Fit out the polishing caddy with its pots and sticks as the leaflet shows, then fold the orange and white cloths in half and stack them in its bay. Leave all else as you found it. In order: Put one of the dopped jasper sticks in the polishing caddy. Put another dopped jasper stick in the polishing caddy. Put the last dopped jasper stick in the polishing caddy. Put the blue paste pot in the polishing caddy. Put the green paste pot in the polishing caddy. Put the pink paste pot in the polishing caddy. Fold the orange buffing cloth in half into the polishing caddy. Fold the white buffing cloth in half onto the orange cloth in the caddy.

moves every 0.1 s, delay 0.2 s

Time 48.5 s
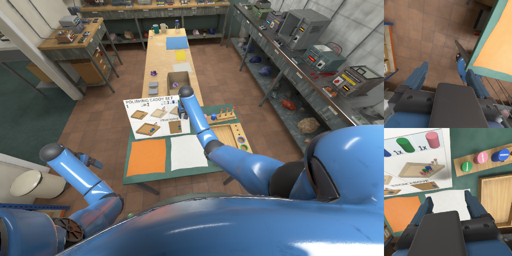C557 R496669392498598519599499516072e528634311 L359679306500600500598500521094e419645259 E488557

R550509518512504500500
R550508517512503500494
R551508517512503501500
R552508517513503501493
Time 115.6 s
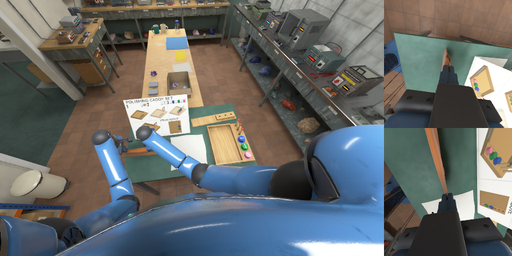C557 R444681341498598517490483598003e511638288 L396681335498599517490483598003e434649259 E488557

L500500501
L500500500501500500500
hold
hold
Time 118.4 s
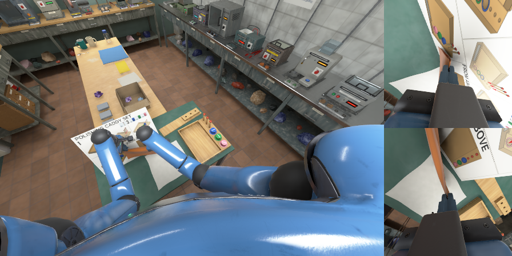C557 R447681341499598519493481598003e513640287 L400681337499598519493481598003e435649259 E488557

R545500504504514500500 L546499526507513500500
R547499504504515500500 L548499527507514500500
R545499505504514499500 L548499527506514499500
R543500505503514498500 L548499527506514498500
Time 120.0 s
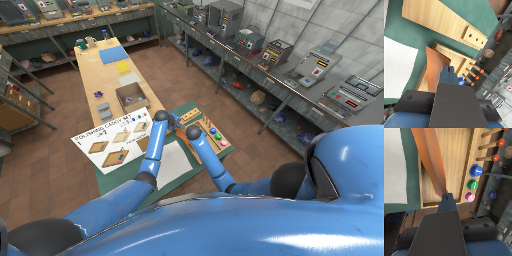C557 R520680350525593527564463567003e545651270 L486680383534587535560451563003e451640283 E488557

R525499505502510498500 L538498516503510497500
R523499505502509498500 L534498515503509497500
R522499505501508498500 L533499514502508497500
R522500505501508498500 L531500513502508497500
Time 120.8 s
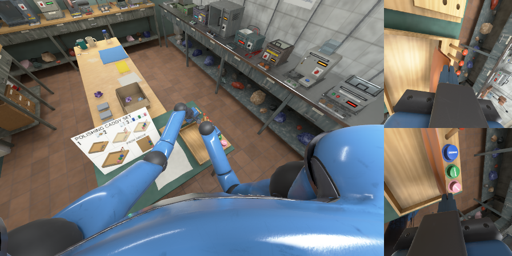C557 R539683354536590523576457548003e547651269 L514682394549582531569442543003e462626300 E488557

R490518493503500496500 L489518493502500497500
R483512489503500496500 L482511489502500497500
R479508487503500496500 L479508488502500497500
R480507487502500496500 L479507488
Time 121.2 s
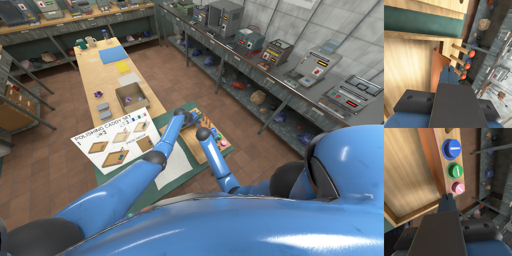C557 R534691351543586527574449545003e548651266 L510690391554578533566437541003e459630296 E488557

R481508488502500496500 L481508488501500499500
R483510489502500496500 L483511489501500498500
R486513491502500496500 L485514491
R487515492503500496500 L487516493501499499500
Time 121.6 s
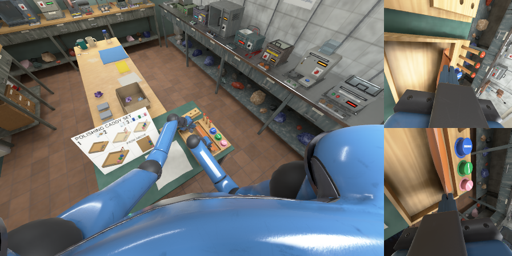C557 R526695346549582530570443543003e547651266 L501695386556576534564435540003e454636289 E488557

R489517493503500496500 L489517493
R490517494502500497500 L490517493
R491517495502499497500 L490517494
R491517495502500496500 L491518494500500499500
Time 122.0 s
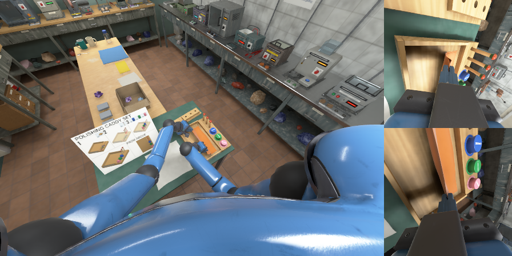C557 R521702343554578533566437541003e546651266 L497702383556575535564434539003e452638286 E488557

R492515495502500497500 L493516495
R494512496501500498500 L494512496
R497507497 L496506498
hold
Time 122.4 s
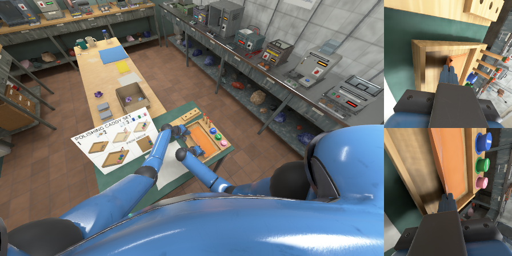C557 R519708341557574535563433539003e544651268 L494708381557574535563433539003e450638286 E488557

hold
hold
hold
R500500500500500500515 L500500500500500500515
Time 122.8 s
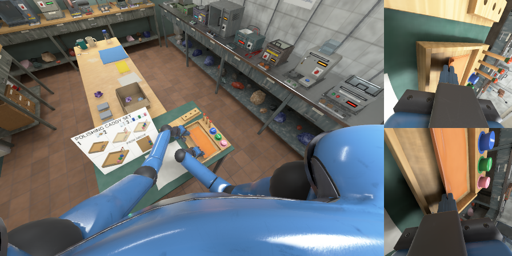C557 R518709341557574535563433539003e544651268 L493709381557575535563433540003e450639286 E488557

hold
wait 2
R500499500
hold
R499499500 L499499500
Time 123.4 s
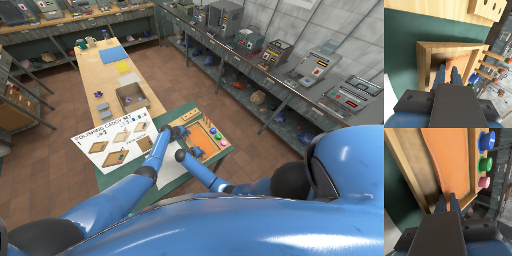C557 R518709341557574535563433539018e544651268 L493709381557575535563433540018e450638286 E488557

R496495498 L496494498
R492489495 L492489495
R488484492499500503500 L489484492499500502500
R487480491497500506500 L487481491498501505500
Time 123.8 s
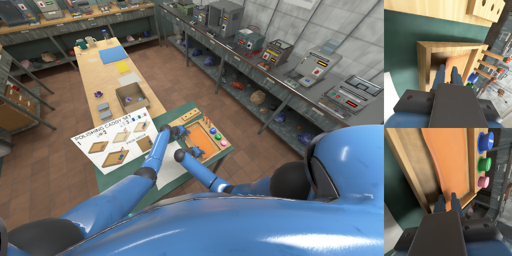C557 R516706340557574535563433539018e543651268 L491706380557575535563433540018e449640283 E488557

R489481492494500509500 L488481493496501507500
R490483494493500511500 L490482494494500509500
R491484496492498512500 L491484493493498510500
R490485497491496511503 L489485491492496510503
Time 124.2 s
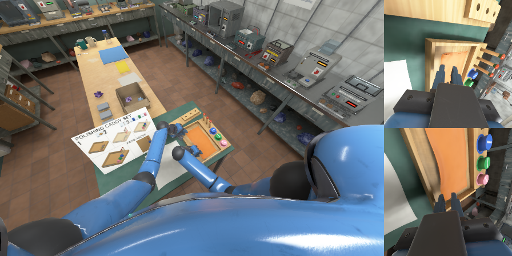C557 R511698337547584529571445544018e545651267 L486698377549582530570442543018e449642280 E488557

R489491499492492507500 L485491486492491507500
R488497501494487504505 L483497481493486504505
R487501503495483502500 L482502478494484502500
R488502503495483501503 L482502478494483501508
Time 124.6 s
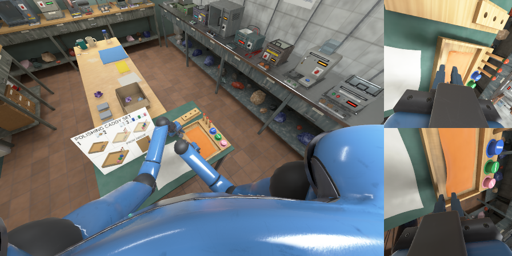C557 R506694336533592523570460559023e544651267 L480694371536590526568456558018e449643276 E488557

R488502503495483501500 L482503478494483501500
R489502504495483501500 L482503479494483502500
R489503504495483501500 L482503479494483502500
R489503504495482501505 L482503479494483501504
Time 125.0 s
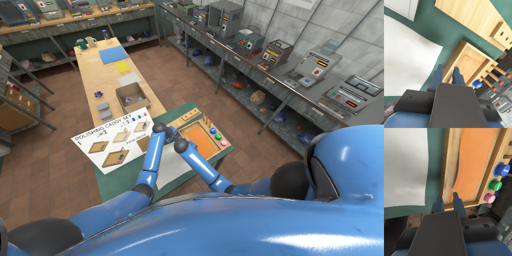C557 R500695338524594524550467580026e544651269 L471695360526593526549464580026e447647267 E488557

R488502503495482501500 L482503478494483501500
R488502503495483501500 L482503477494483502503
R488502502494483502500 L483503478494483502500
R489502503494483502504 L482503478494483501500
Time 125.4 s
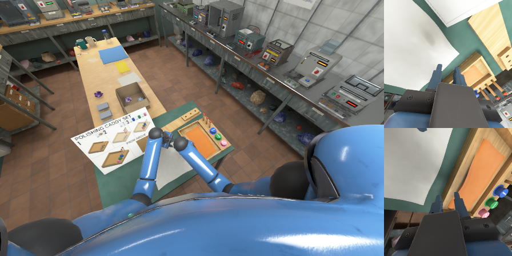C557 R496696339517596522530474592031e542650270 L464696351519595524529471591033e446649258 E488557

R489502503495483501500 L482502478493483501500
R489503503495483501503 L483502478493483502504
R488502503495483502500 L483503478494483502500
R489502503494483502500 L482503477494484502503
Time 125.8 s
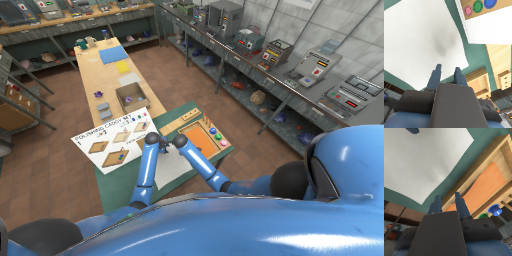C557 R491698340510598517505483598038e540650273 L456697342511598518504481598037e445650252 E488557

R489502502494483501500 L482502477494484502500
R489502502495483501504 L482502477493483502500
R489502502494483502500 L483503477493483502500
R489502502494484502503 L483503477494483502504
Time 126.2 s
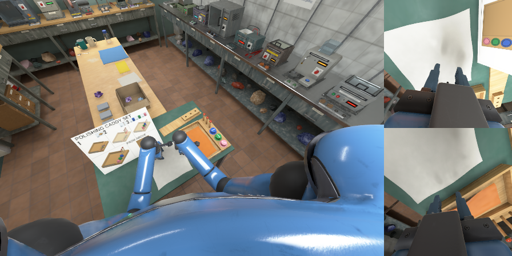C557 R486699341505599510479491597042e537649277 L448699331505599511479490597040e444651246 E488557

R490502502495484501500 L484502478494484502500
R491502502495485501500 L485502479494485501500
R493501501496490501500 L489501485496489501500
R496500501498494501500 L493501491497494501500
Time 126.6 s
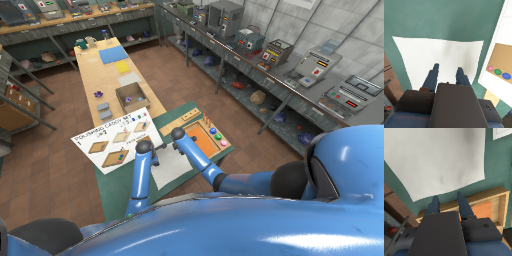C557 R481700342501600501454499589045e533648281 L440700321501600502454499589044e444651241 E488557

R498500501499497501500 L497500496498497501500
hold
hold
hold
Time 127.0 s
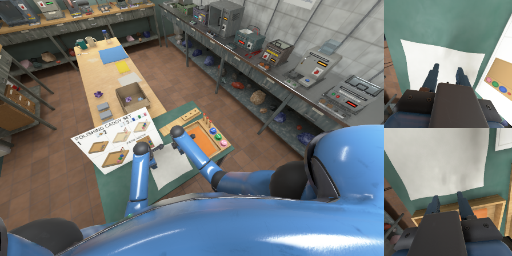C557 R480700343500600500451500587045e532647283 L439700319500600500450500587044e444651240 E488557

hold
R500499499
R500502498 L500502498
R500506496500499500500 L499506496
R499512493 L498512492
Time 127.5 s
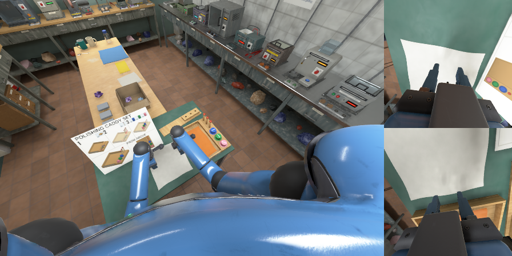C557 R480700342500600500451500587045e533647282 L439700319500600500450500587044e444651240 E488557

R498521489 L498520488500499500500
R497526489 L498525488
R498525494 L499526494
R500521498 L500522498
